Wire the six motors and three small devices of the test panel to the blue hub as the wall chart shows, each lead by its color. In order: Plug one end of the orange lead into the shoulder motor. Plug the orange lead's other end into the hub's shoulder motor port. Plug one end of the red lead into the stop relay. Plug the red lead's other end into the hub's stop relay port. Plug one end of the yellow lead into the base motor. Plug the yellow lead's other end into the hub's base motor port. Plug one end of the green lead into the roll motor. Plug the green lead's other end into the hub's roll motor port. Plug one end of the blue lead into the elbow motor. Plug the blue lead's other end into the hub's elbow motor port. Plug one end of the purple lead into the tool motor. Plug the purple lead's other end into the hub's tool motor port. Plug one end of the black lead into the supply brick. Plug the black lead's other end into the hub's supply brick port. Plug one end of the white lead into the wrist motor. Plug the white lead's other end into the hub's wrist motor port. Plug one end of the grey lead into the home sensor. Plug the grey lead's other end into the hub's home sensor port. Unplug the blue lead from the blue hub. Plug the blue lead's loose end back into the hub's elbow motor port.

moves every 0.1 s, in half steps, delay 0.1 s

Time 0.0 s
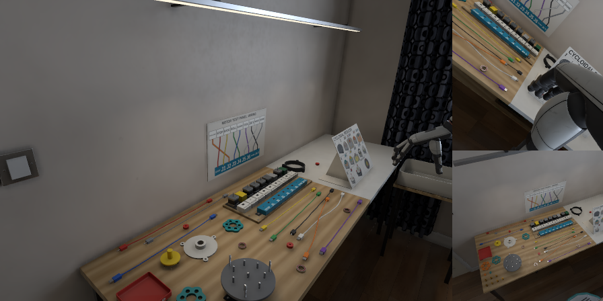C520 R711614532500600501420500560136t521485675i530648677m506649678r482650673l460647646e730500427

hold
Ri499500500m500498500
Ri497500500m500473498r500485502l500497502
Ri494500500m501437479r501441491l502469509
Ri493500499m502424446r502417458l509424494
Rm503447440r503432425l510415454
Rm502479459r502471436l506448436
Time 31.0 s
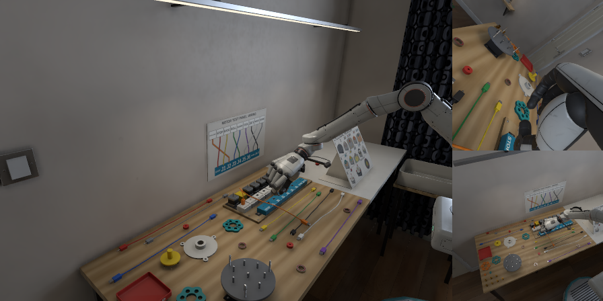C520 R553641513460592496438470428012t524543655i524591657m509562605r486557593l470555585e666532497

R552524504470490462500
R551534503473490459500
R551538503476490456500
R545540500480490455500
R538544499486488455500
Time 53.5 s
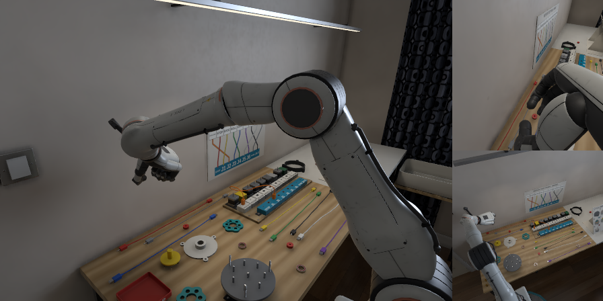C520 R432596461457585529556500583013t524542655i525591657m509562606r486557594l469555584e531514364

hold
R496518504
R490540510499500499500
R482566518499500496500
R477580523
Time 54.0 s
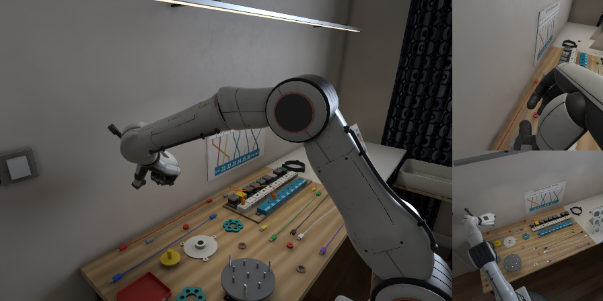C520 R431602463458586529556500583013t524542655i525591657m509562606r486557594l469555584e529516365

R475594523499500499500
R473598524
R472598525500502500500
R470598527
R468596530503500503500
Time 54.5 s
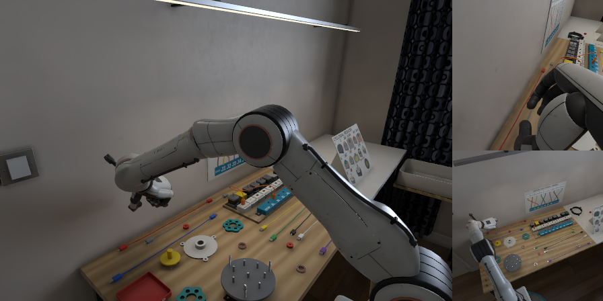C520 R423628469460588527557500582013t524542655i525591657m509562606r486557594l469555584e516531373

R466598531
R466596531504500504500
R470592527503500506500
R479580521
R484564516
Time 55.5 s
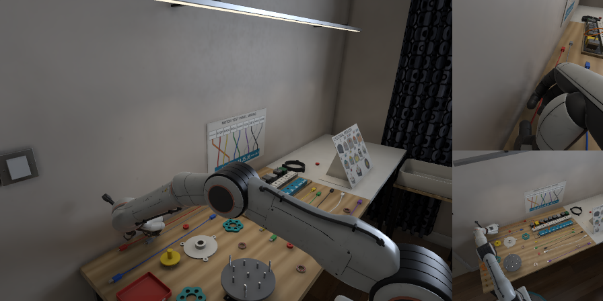C520 R411664479458586529557500582013t524542655i525591657m509562606r486557594l469555584e502564383

hold
R497512506
R493526510
R496532507
R497522503
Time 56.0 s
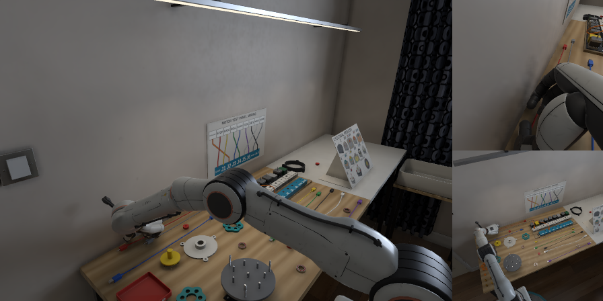C520 R410667480458586529557500582013t524542655i525591657m509562606r486557594l469555584e501568384

R500510500
hold
hold
R503498500
R503502500
R503508500
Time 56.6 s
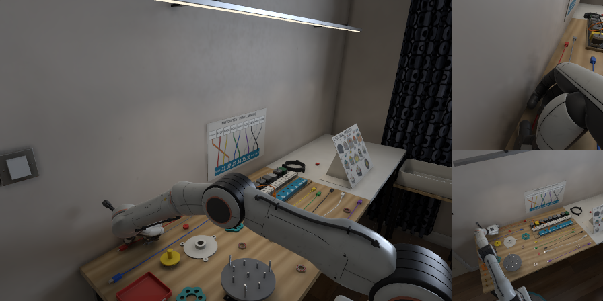C520 R409670481458586529557500582013t524542655i525591657m509562606r486557594l469555584e500571384

R501510499
R501496499
hold
hold
hold
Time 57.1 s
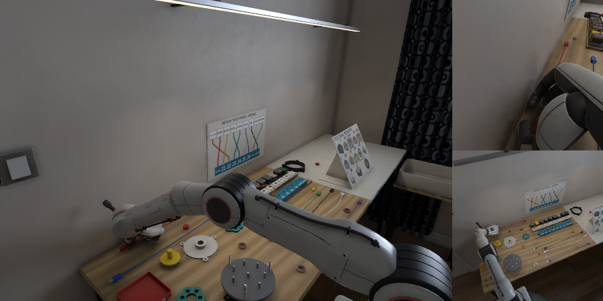C520 R409671481458586529557500583012t524543655i525591657m509562606r486557593l469555584e500572384

R503498500
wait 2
R501494499
R504490501
R517490514499500499500
R531496525496500496500
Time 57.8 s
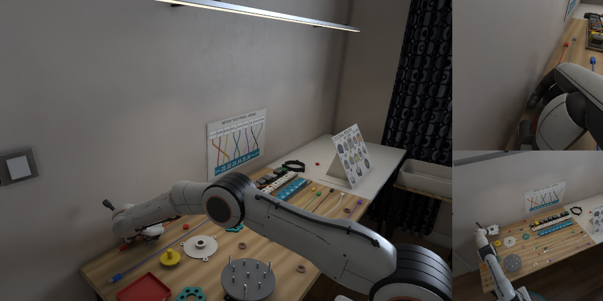C520 R409670481458586529557500582012t524543655i525591657m509562606r486557593l469555584e500571384

R534498528494500494500
R525500523
R514502511
R507506501
hold
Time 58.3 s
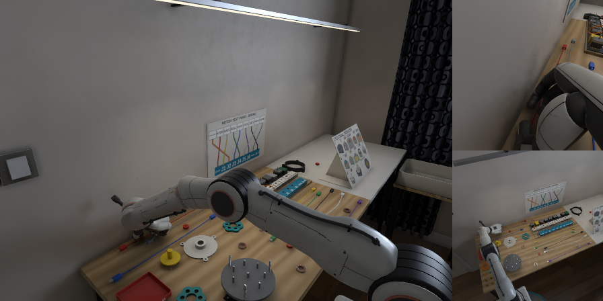C520 R416671486460588527556501583012t524543655i525591657m509562606r486557593l469555584e503570388

hold
hold
R503500500
R503504500
R503508500
R500510500
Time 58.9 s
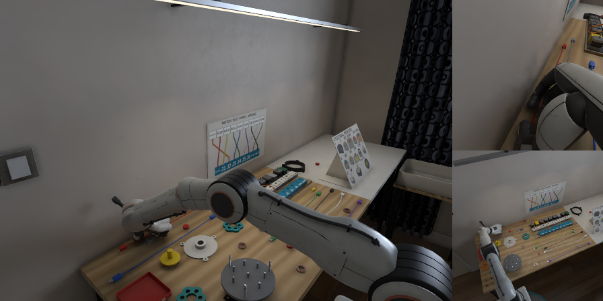C520 R416672486460588527557500582012t524543655i525591657m509562606r486557593l469555584e503571388

R500508500
R501498499
hold
hold
hold
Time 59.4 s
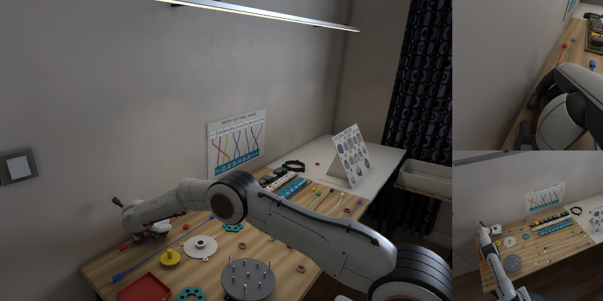C520 R416672487460588527557500582012t524543655i525591657m509562606r486557593l469555584e503572388

R503498500
hold
R503498497500500497500
R507498493
R511500492
R511500492
R516500487
R525500477
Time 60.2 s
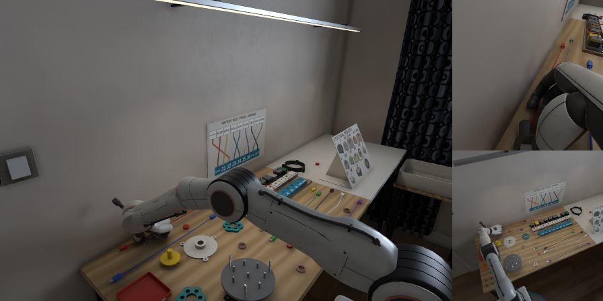C520 R417672485461588527557500582012t525543655i525591657m509562606r486557593l469555584e503569387

R534498469
R540498466499502499500t500499500
R537500469
R530500473
R524500479t499500500
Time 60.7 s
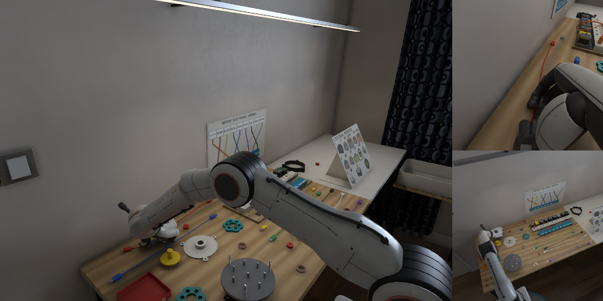C520 R426673478462588527557500582012t525542655i525590656m509562606r486557593l469555584e505558385

R517500486
R511500492
hold
hold
hold
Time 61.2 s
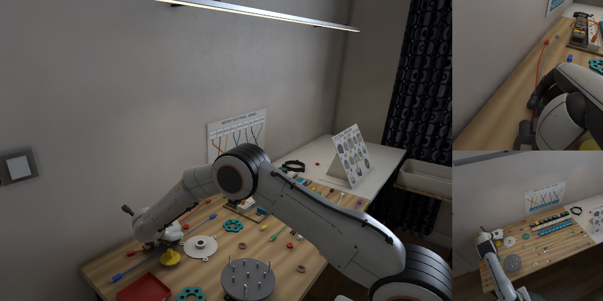C520 R429673474462588527557500582012t525543655i525590656m509562606r486557593l469555584e506554384

hold
R503484500
R503468500t499500500
R499446501
R500440500
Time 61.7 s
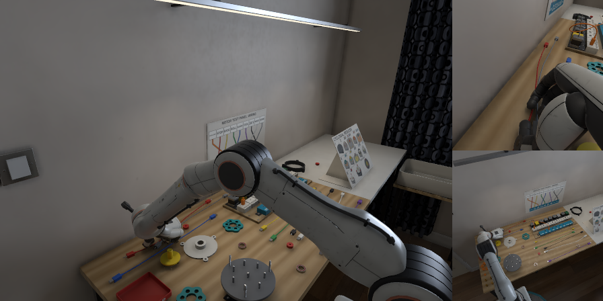C520 R430668474462589527557500582012t524543655i525591657m509562606r486557593l469555584e507551383

R500456500500498500500
hold
R503500500
hold
hold
R501498499507496499500
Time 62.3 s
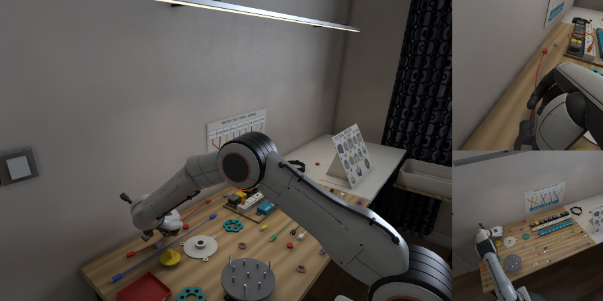C520 R429662474462589526557500582012t524543655i525591657m509562606r486557593l469555584e509547382

R500498497513492499500
R497500494518486499500
R496500493521482499500
R496502490521478501500
R494498492521476504500
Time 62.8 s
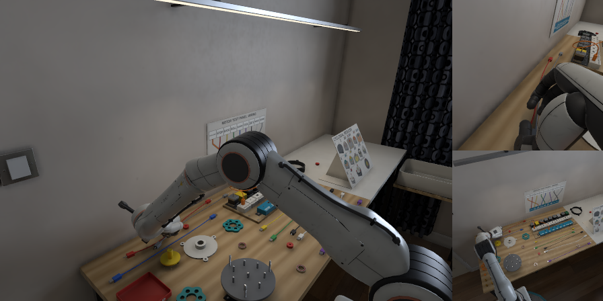C520 R429662474461586533548488587012t524543655i525591657m509562606r486557593l469555584e509546381

R496500490518476507500
R496502490514474508500
R497502492510474510500
R497500494507474510500
R496500493504474510500
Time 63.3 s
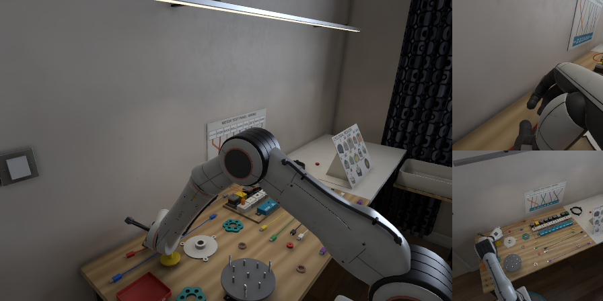C520 R426662472448578535528476593012t524543655i525591657m509562606r486557593l469555584e510544381

R496500493501472513500
R497498494499472513500
R497498494496474513500
R496498493494474511500
R497500494494474511500
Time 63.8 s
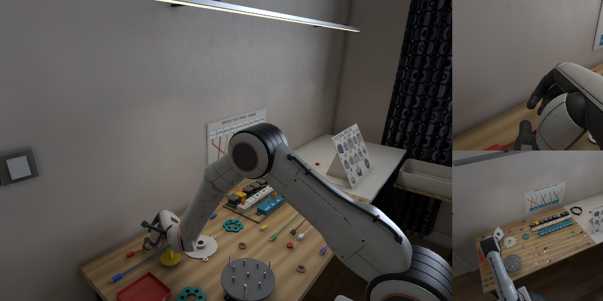C520 R423662469434572521506477597012t524543655i525591657m509562606r486557593l469555584e515543387

R497498494492474511500
R497498494490474510500
R496498496490474507500
R496498496490474504500
R496496496490476501500
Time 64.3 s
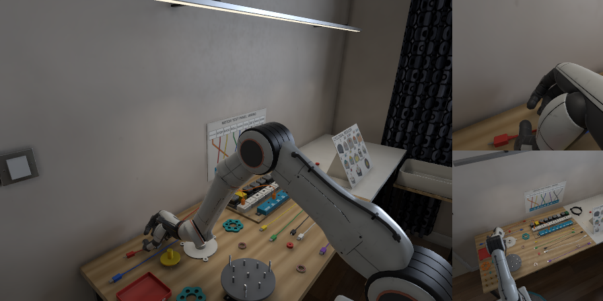C520 R421662466426567499484483597012t524543655i525591657m509562606r486557593l469555584e520544393

R496498496492476500500
R496498496493474499500
R496498496493476496500
R494494497494476494500
R493496496496476490500
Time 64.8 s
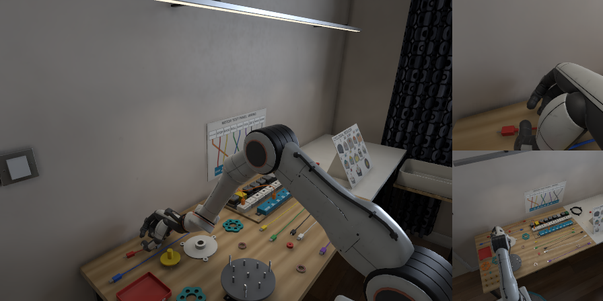C520 R419662463429567477462491592012t524543655i525591657m509562606r486557593l469555584e523547398

R494496494497478489500
R494496494499480487500
R496494496501482487500
R497496497503486489500
R497498497503490492500
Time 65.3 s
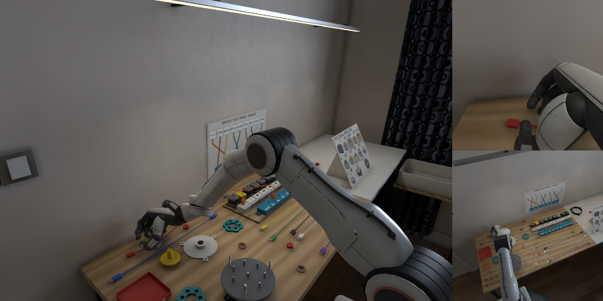C520 R417662461441572464446498584012t524543655i525591657m509562606r486557593l469555584e524549401

R499498499503494494500
hold
R501496499
hold
hold
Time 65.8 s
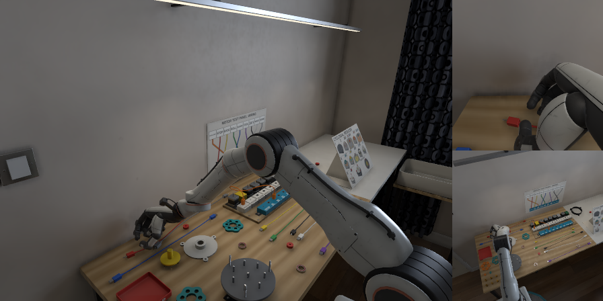C520 R417662460448576461440500580012t524543655i525591657m509562606r486557593l469555584e524550401

hold
hold
R500498497
R501498496
hold
R501498499
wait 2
R489502492500498500500
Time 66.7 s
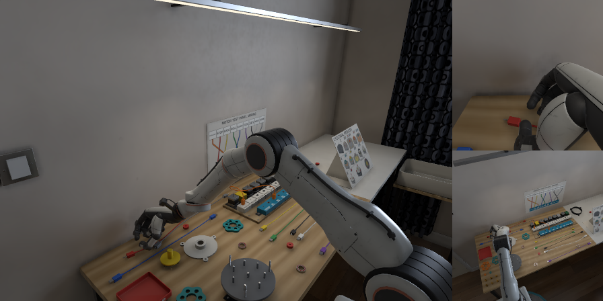C520 R417662460448576461440500580012t524543655i525591657m509562606r486557593l469555584e524549401

R476506482501496499500
R472514477501496499500
R476518482500496500500
R486524489
R494526494
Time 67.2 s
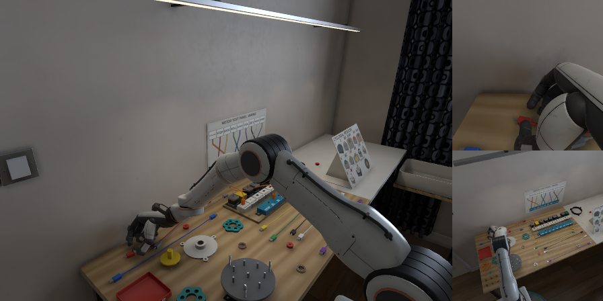C520 R411666456450577460437500578012t524543655i525591657m509562606r486557593l469555584e520553400

R499520499
R501514499
R501506499
hold
Rl501500500
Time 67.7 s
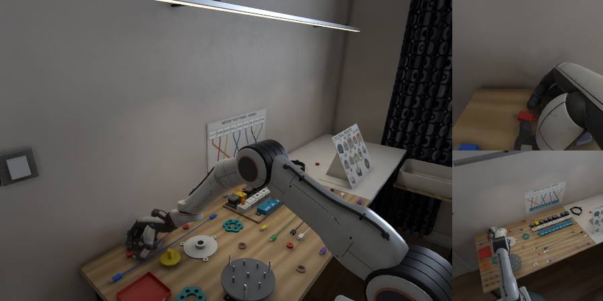C520 R411671455450577460438500578012t524543655i525591657m509562606r486557593l469555584e519557401

hold
Rt500503500i500497500
Rt501505500i501495500
Ri501495500
Rt500503500i500495500
Rt500502500i500495500
Rt500502500i501495500
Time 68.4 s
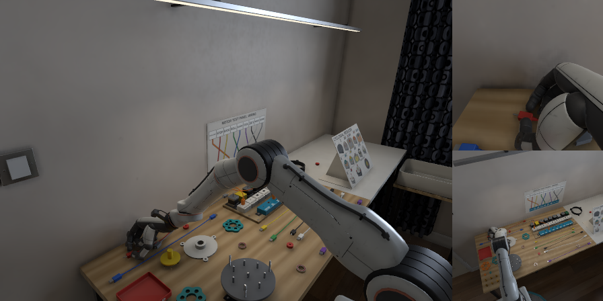C520 R411671455450577460437500578005t525547655i525585657m509562606r486557593l470555584e519557400

Rt500503500i501495500
Rt500499500i500499500
Rt500504498i500496497m500500498r500501499l500500499
Rt501509495i501491494m500499495r500500496l500500497
R501498499t501513494i502488493l501500496
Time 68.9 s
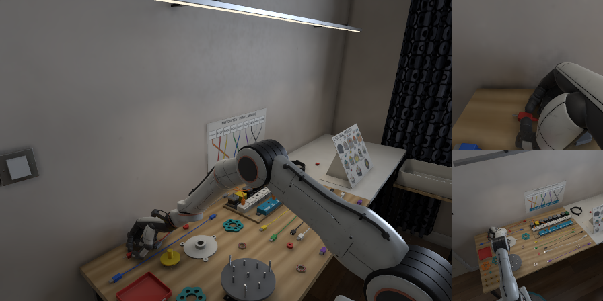C520 R411671455450577460437500578001t524549654i526581656m509562605r486557593l470555584e519557400

R501490499m500500495r500500496l501501496
R501478499t501510496i502491496m500500495r500500496l501501496
R501468499t501508497i501493497m500500495r500500496l501501496
R501466499t501506498i501494498m500500496r499501496l500501497
R501478499i501494497m500500496r499501496l500501497
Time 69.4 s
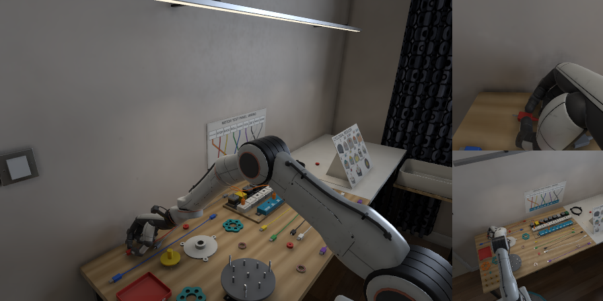C520 R411666455450577460438500578000t524549655i526581657m510561596r487557586l471557577e520554400

Rt501506497m500500496r500501496l500501497
Rm500501496l500501497
Rr500502498l500501498
R501494501m500502498r499502498
R508478508
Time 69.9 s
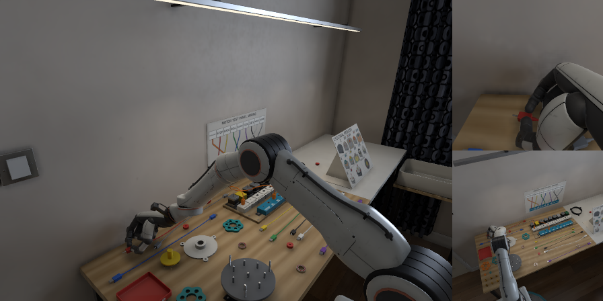C520 R411665455450577460438500578001t524549655i526581657m510562591r486558581l469558573e520552399

R518456516501502501500m500501499r499502499l500501499
R528428525503504503500t501507497
R533408532504504504500t501506497r500502499
R540398540504506504500t501508497i501493497
R547398544504506504500t501509496i501492496
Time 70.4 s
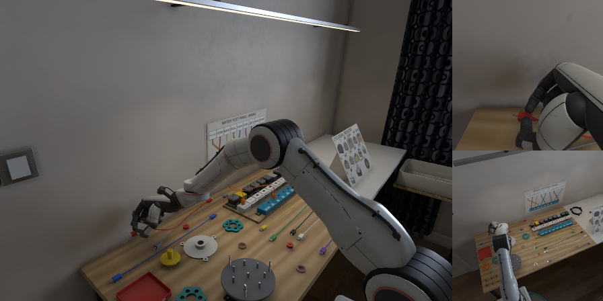C520 R415651461447576463440497580002t524549655i526581657m510564589r486561580l469560572e526543398

R555410555504508504500t502510495i502490495
R565420565503510503500t501512495i502489494
R571434571503510503500t502513494i503488493
R574438573503512503500i503487493
R576442576503512503500
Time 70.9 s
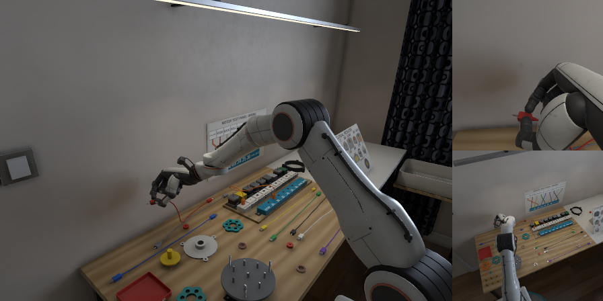C520 R432627479441576472449491585001t525550655i527580657m510564589r486561579l469560572e537531396

R576440576506512503500t501512494i501488493
R575442575507512501500t501511495i500490495
R574440573506514503500t502509495i501491495
R574442573506512503500t501508496i501492496m500501499
R574440573508512503500t501506497i501494497
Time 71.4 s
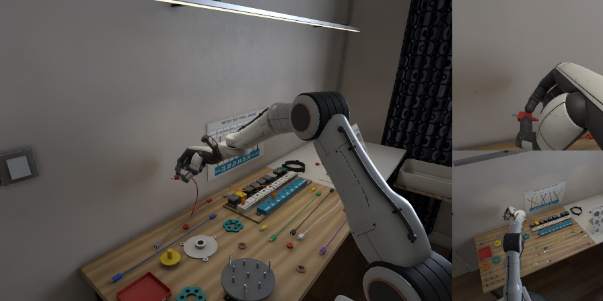C520 R452611500436575483460486590002t525549655i526580657m510564589r486561579l469560572e548527398

R572436572510512501500
R568432568510512501500t500507497
R565424565511510503500t500506497
R562416562511510503500
R555410555514510503500t501506497
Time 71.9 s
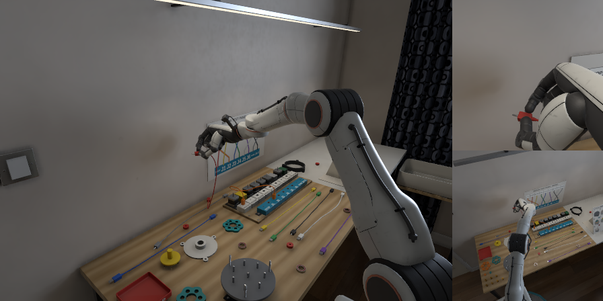C520 R471593521433574496469477592002t525549655i526580657m510565588r486561579l469560572e556526400

R547402547514508503500
R530394527513504504500t501507497
R513382510513504507500t501506497
R504378499514502508500
R500378497514500508500
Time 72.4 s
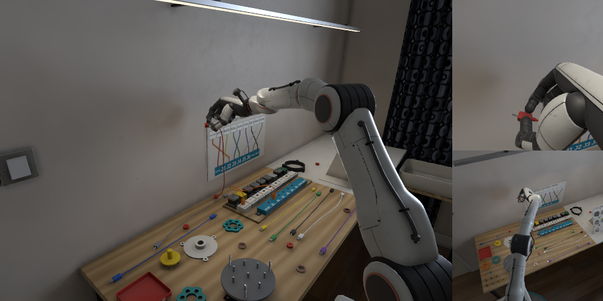C520 R479565530430571508475465590002t525549655i526580657m510565588r486561579l469560572e561523398

R500378497514500508500
R500378497514500508500
R500380497514500508500
R500386497514500508500
R500398497513500507500
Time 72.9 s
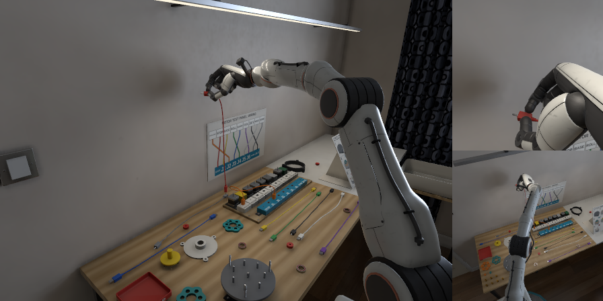C520 R479535530426565516478454586002t525549655i526580657m510565588r486561579l469560572e562520394

R501418496511500506500
R500444497508500506500t500507497
R500464497507500504500
R500480497t500506497
hold
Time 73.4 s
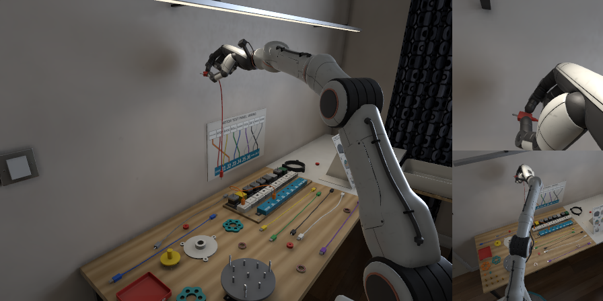C520 R479516531423560521479445581002t525549655i526580657m510565588r486561579l469560572e562520395

hold
hold
hold
hold
R501496496
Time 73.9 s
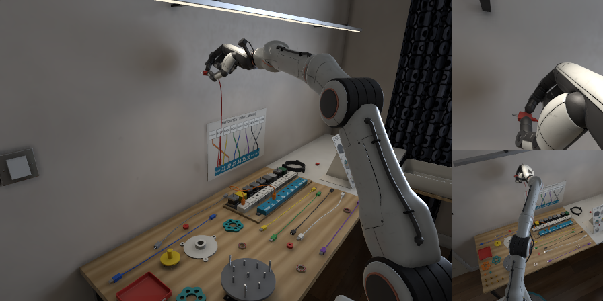C520 R479515531423560521480445581002t525549655i526580657m510565588r486561579l469560572e562520395

hold
hold
hold
hold
hold
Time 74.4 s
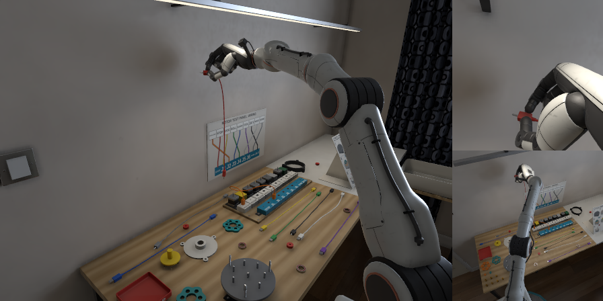C520 R479515531423559521480445581002t525549655i526580657m510565588r486561579l469560572e562520395

hold
hold
hold
hold
R500498489
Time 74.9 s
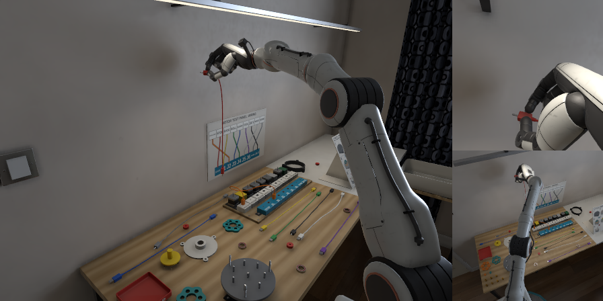C520 R479515531423559521480445581002t525549655i526580657m510565588r486561579l469560572e562520395

R499498482
R499496473
R497496466
R494496455
R494498446500498500500t501507497
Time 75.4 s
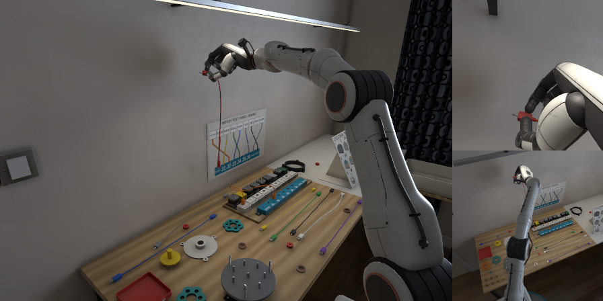C520 R478515525422559522480444581002t525549655i526580657m510565588r486561579l469560572e563515389

R493498439500486497500
R491498432500472494500
R491498424501466496500t501508496i502492496
R491498412501464496500t501510496i502491495
R489494401501464496500t501511495i502490494
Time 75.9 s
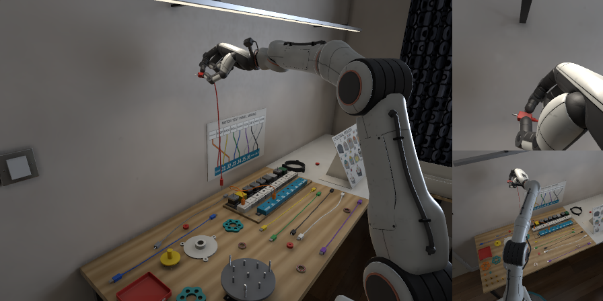C520 R475515507421560509465444575002t525549655i526580657m510565588r486561579l469560572e565510381

R486496393501462496500t501513494i502489493
R484496383500462497500t501514494i502488493
R484498380500462497500
R483498376501462496500
R483498376501462496500t502514493
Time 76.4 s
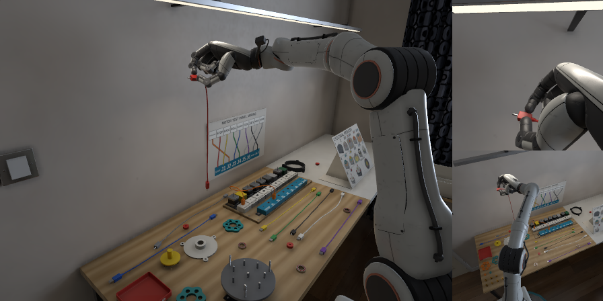C520 R471515475424563485442443558002t525549655i526580657m510565588r486561579l469560572e567505371

R484496377500462497500
R483498378501462499500
R483498378503462497500
R483498376503462497500
R483498376501464499500
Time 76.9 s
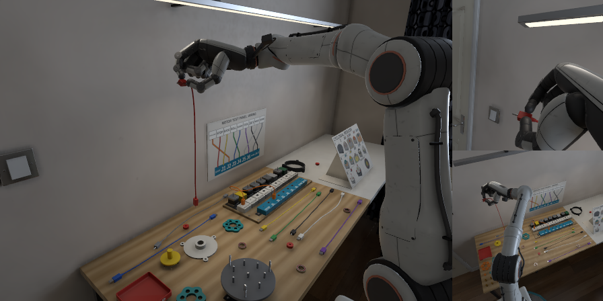C520 R467515442433565465426443535002t525549655i526580657m510565588r486561579l469560572e568502361

R483498376501462499500
R484498380503462497500
R484498388503462497500
R486498398501462499500
R489498410501464499500
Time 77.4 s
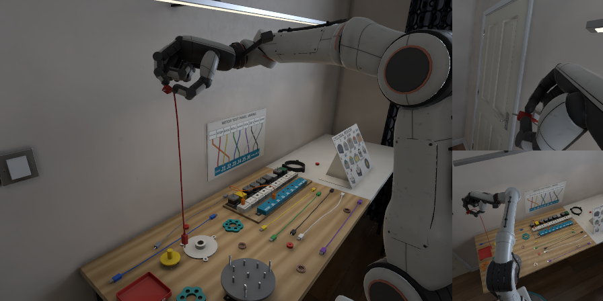C520 R463515409448568448418443507002t525549655i526580657m510565588r486561579l469560572e568500353

R490498419503464500500
R489498426501466501500
R490500436500478500500
R493500445499490499500
R497498455
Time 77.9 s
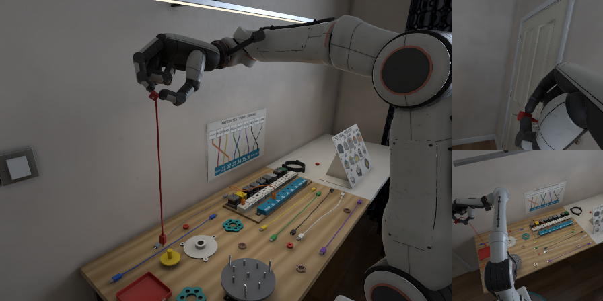C520 R461515388463569438419443485002t525549655i526580657m510565588r486561579l469560572e566500352

R499498465
R500498475t501512494i502490495
R500498483t500508496i501493497
R501498493t500507497i501495498
hold
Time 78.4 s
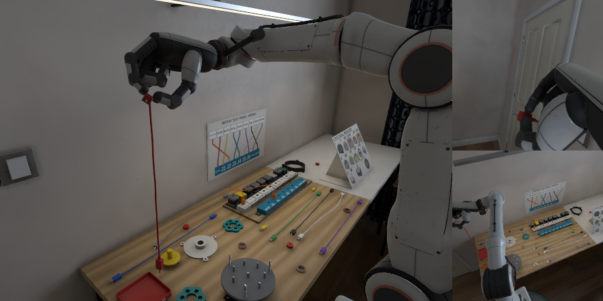C520 R460515381463569438419444485002t525549655i526580657m510565588r486561579l469560572e569499347

R503498500i501495497
hold
hold
hold
hold
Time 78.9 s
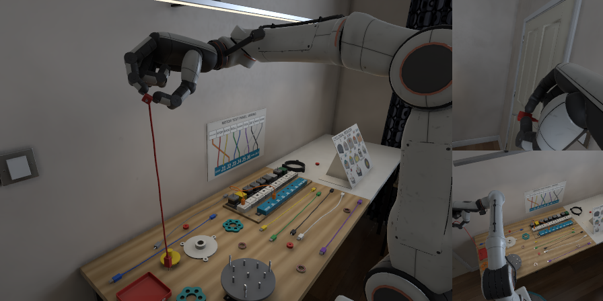C520 R460515381463569438419444485002t525549655i526580657m510565588r486561579l469560572e569499347

R503500503
hold
hold
hold
hold
